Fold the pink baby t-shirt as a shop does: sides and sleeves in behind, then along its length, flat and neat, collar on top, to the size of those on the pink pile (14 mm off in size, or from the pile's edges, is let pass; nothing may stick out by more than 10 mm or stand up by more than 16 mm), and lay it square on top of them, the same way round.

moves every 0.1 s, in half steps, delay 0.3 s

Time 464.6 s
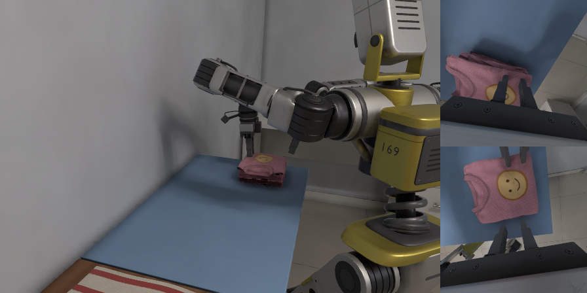C519 R563599524473596506524500597029e644546550 L530608541512599497523500597024e494531481

L477478485496500488500
L469482477496500488506
L464486473496500488500
L465490475497500490500
L472494480498500492500e486500476
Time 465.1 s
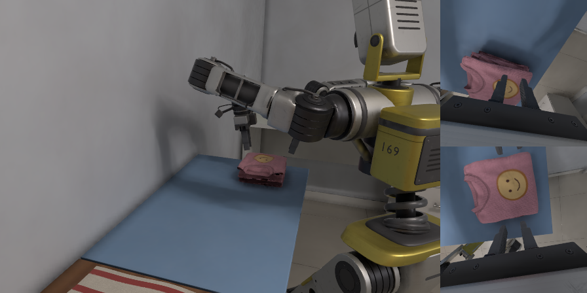C519 R563599525473596506524500597029e644546550 L525601538521598495523500597030e490531475

L482496486
L490498494
hold
hold
hold
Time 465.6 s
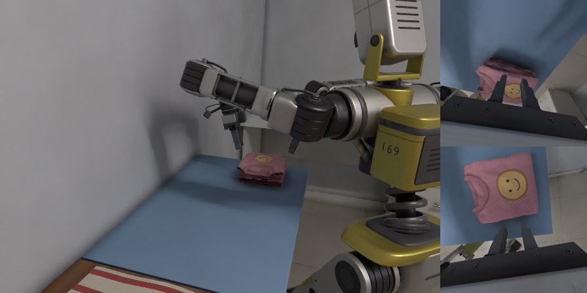C519 R563599525473596506524500597029e644546550 L519600534527596494523500597030e486531469

R497500499500500500505 L499500503499500498503
R494502501500500500515 L499500503499500498506
R487504502499500498500 L498498505
R483504502500500496514 L496494506499500498505
R479506502500500496500 L495494509501500497500
R474506502498500496516 L494494510501500497505
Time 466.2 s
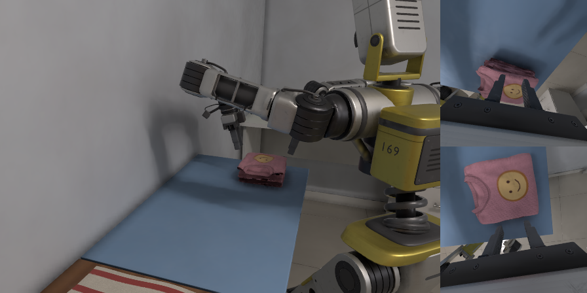C519 R562600525474596506524500597044e642547550 L518600535527596493523500597036e486531470

R475506503498500496500 L495492512498500496500
R473506504500500496514 L496492511498500496505
R472508503500500496500 L496492511
R474508502498500496510 L494492510501500497504
R479506502499500498500 L495494509
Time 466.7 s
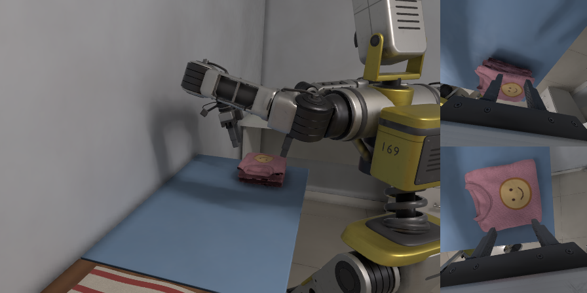C519 R555601525478597505524500597088e635547548 L517598537530595492523500597051e487532472

R481504503501500497504 L497496508498500496500
R486502503 L498496505
R489502501499500498500 L497498504
hold
hold
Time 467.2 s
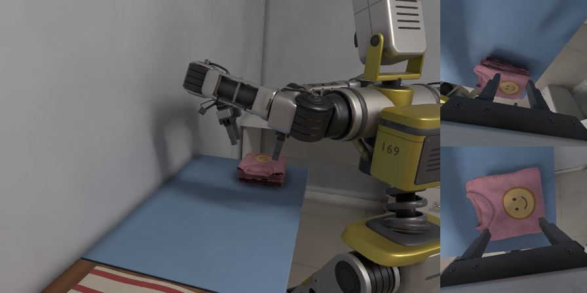C519 R550603526481598505524500597102e629547547 L516596539532594492523500597055e488532473

hold
R501500497500500500495
R500500496500500500481
R500504491499500498500
R503506487500500496481
R502508486499500494500
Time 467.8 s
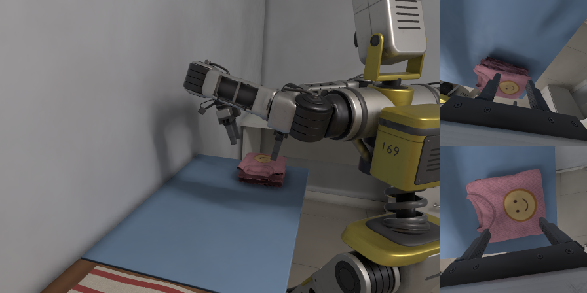C519 R549603526481598504524500597086e628548546 L516596539532594492523500597055e488532473

R502510486499500494478 L501500502
R502514486499500494500
R501516488499500494500 L502502499
R498518492497500495500 L502502499501500502500
R497520495
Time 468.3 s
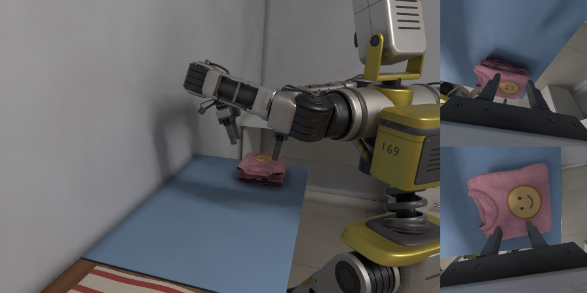C519 R549605522485599504524500597042e625548545 L516596540532594492523500597055e488532474

R497520495499500498500
R498520496
R499520498499500498497 L502502499
R500518500
R498514501499500498500
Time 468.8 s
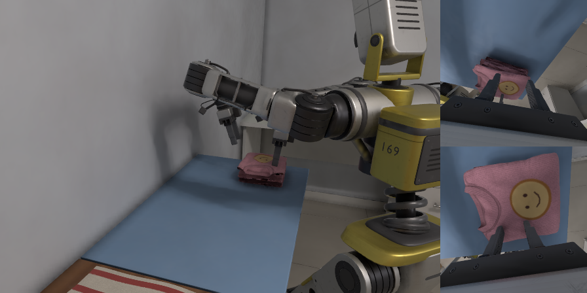C519 R549610520489599503524500597042e623551544 L516596540531595492523500597055e488532473

R497510499 L500502500501500502500
R499510498 L501502502
R500510500
hold
L500502500
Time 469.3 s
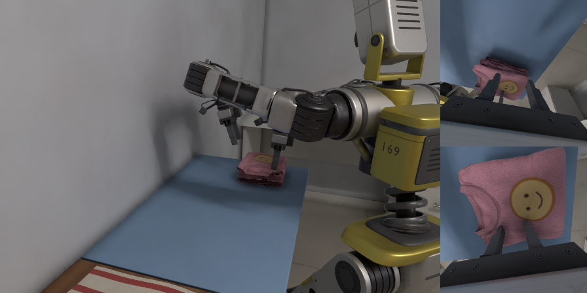C519 R549612520490599502524500597039e622552544 L517597539531595493523500597055e488532473

R500506500
R500502500500500500500
R500494500501500502500
R499484498500500504500 L500500500
R500474500501500506500 L503500501
R502470499501500506503 L506502499501500502500
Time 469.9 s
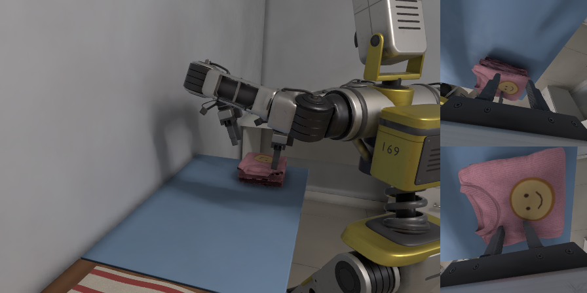C519 R549612520490599503524500597039e622551544 L517597540531595493523500597055e488532474

R504470500502500508500e515476508 L512504496
R509470500502500508504e521480510 L513504496500500504500
R518472500502500508500e525484510 L518508496500500504500
R528474497503500510500 L525510497502500504500
R537478498503500510500 L529514495501500506500
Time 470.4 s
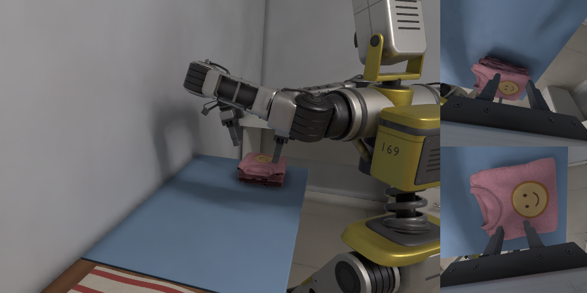C519 R550604520483598504524500597045e626547545 L519598539529595493523500597055e488532473

R541480498502500508504 L532514493502500508500
R539484498501500506500 L539516492502500508500
R537488498501500506500 L543520492503500510500
R529492499 L543522492504500513500e515484517
R518496500501500502500 L539524492504500513500e519482520
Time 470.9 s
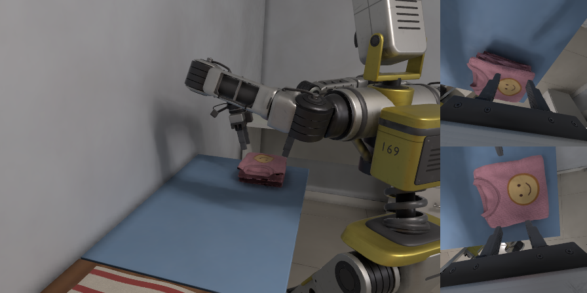C519 R559599519475597506524500597049e637544549 L527601537523597494523500597055e489531475

R509498500 L526526494503500510500e515492517
L513526496502500508500e509504513
L505524497501500506500e505508511
L502524499500500504500e505508511
L500524500500500504500e504508509
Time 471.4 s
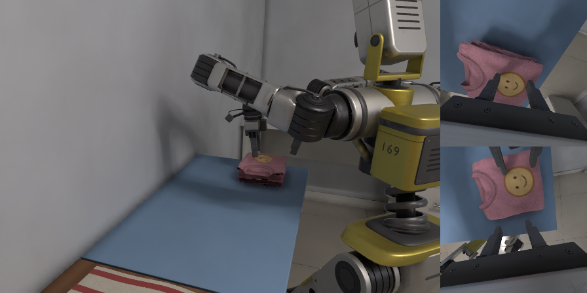C519 R564597519473596507524500597049e642544550 L535608536513599497523500597055e493528479

L501520502e503506505
L500514500e502504504
L500510500
L500510500
hold
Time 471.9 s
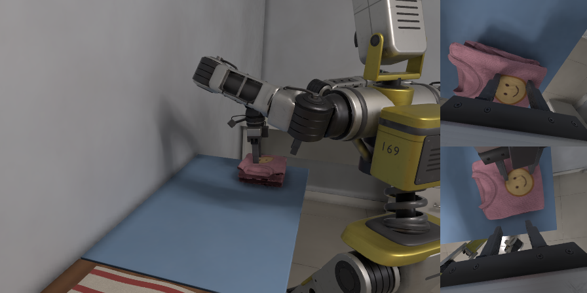C519 R564597519473596507524500597049e642544550 L535612536510599497523500597055e494530481

L500504500
L500498500
L500488500501500497500
L498478501500500496500
L497470499500500496500
L496466500499500494503
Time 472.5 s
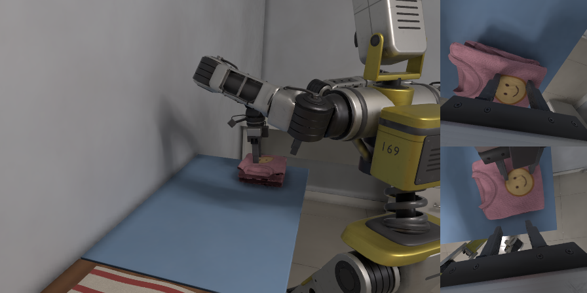C519 R563597519473596507524500597049e642544550 L535611536510599497523500597055e494529481

L488466499498500492500
L479468499496500488500
L465470497496500488500
L454474493496500488500
L450480493499500489500
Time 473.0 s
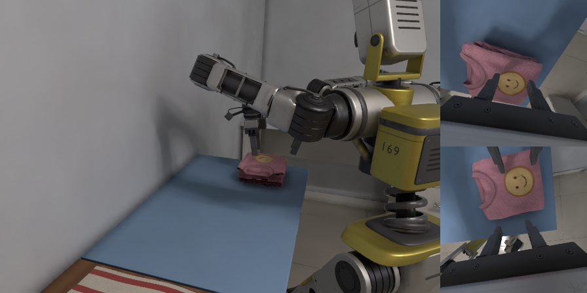C519 R563597519473596507524500597049e642544550 L533603535517598496523500597058e491528477

L452486493497500490500
L463490494498500492503
L476494496
L487498497
L496500500
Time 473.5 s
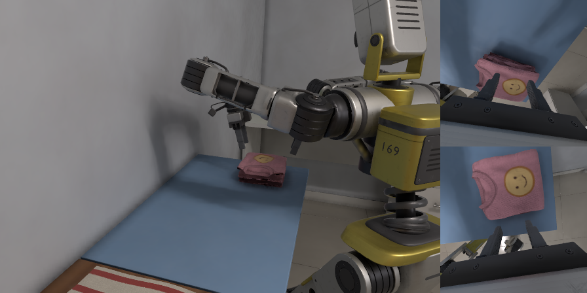C519 R563597519473596507524500597049e642544550 L521598534526596494523500597058e486530470

hold
hold
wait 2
R500498500500500500503 L500496500
R500494500500500500509 L500492500500500500506e503490501
R500488500 L499488498
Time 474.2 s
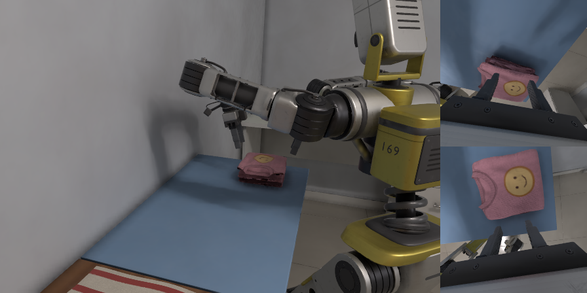C519 R563597519473596507524500597049e642544550 L519597534527596494523500597061e486531469

R500482500499500498509 L498484496501500502507
R502478499 L496480496
R503474501499500498511 L495474494499500503508
R504472503499500498500 L494470492499500503500
R502470504498500496512 L493468490501500502509
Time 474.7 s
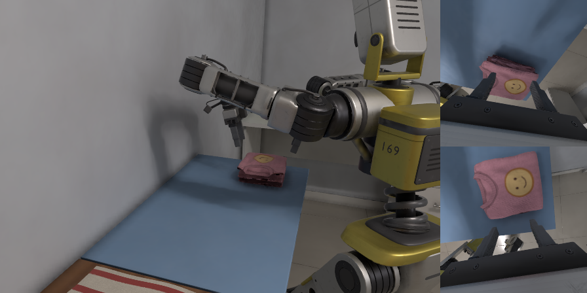C519 R564594519474596506524500597067e642542550 L519594533526596494523500597073e486528468

R504468503500500496500 L490468489501500502500
R504468503500500496506 L489468487500500504506
R504466504500500496500 L489468483501500506500
R504468504497500495505 L489468483501500506506
R506470504499500494500 L486470480501500506500
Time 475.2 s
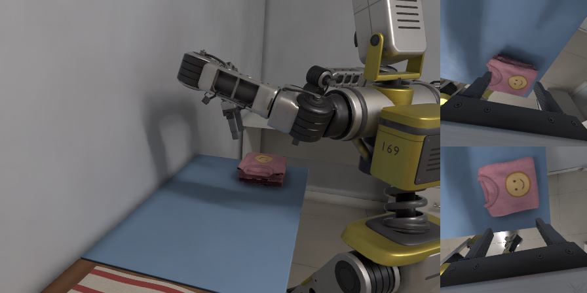C519 R565586520477597506524500597096e642537549 L517586530523597494523500597096e485525464

R506470504499500494505 L488470479501500506504
R507474505499500494500 L488472479501500506500e497486477
R505476506497500495503 L488476481501500506503e498486479
R505480506497500495500 L489482483e497490481
R504484504 L490484485502500504500
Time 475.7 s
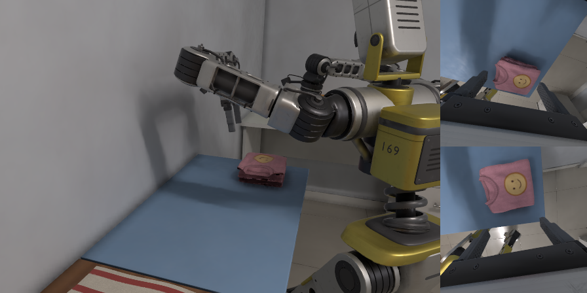C519 R566578521482598505524500597106e641533548 L514577525518598496523500597106e484522458

R504490503501500497500 L492490488
R503494501 L496492493
R501496502 L498496496498502501500
hold
R500500500 L500500500500500500500
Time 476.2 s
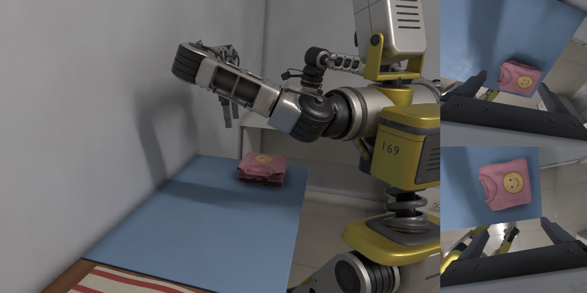C519 R567574522485599504524500597109e641531548 L511574522515599497523500597109e483520454

hold
hold
hold
hold
hold
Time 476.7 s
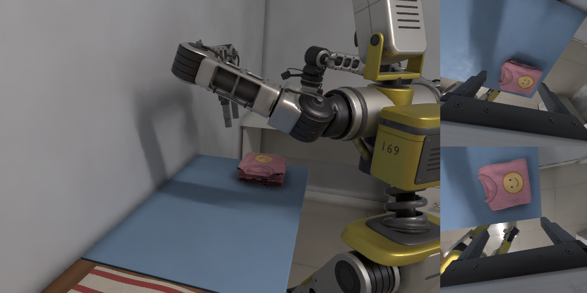C519 R567574522485599504524500597109e641531548 L511574522515599497523500597109e483520454

hold
hold
hold
hold
hold
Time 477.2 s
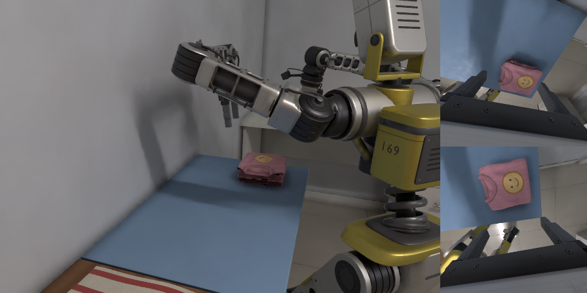C519 R567574522485599504523500597109e641531548 L511574522515599497523500597109e483520454

hold
hold
hold
hold
hold
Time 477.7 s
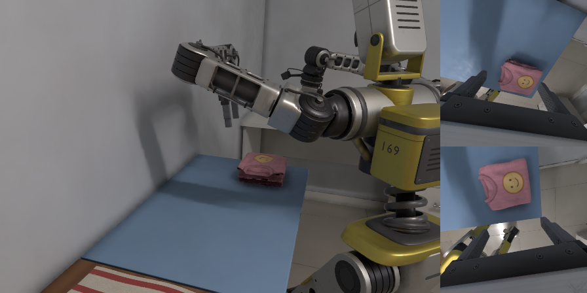C519 R567574522485599504523500597109e641531548 L511574522515599497523500597109e483520454

done
